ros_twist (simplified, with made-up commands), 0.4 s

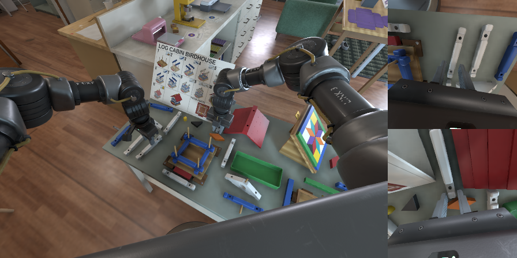R 568 -228 24, 0 0 -100, -66 -75 0, 25. L 545 95 73, 0 0 -100, 77 64 0, 30. Base. Head -12 54. Camera 122 -15 691, 58 -12 -81, -21 -98 0

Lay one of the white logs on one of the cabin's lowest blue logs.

right_twist: {linear: {x: 0.057, y: -0.064, z: 0.155}, angular: {x: 0.00, y: 0.00, z: 0.00}}
right_gripper: {position: 0.025}
left_twist: {linear: {x: 0.000, y: 0.000, z: 0.000}, angular: {x: 0.00, y: 0.00, z: 0.00}}
left_gripper: {position: 0.030}
cmd_vel: {linear: {x: 0.000, y: 0.000}, angular: {z: 0.000}}
head: {pan: 0.00, tilt: 0.00}
